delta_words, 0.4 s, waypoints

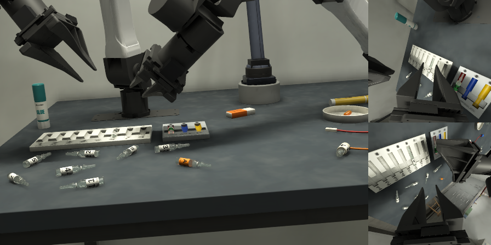R -178 83 751, 58 78 -22, 81 -59 4, 28. L -92 128 814, -72 66 23, 70 70 16, 27. Camera 218, -2 24 97, 100 7 0

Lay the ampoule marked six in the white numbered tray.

done
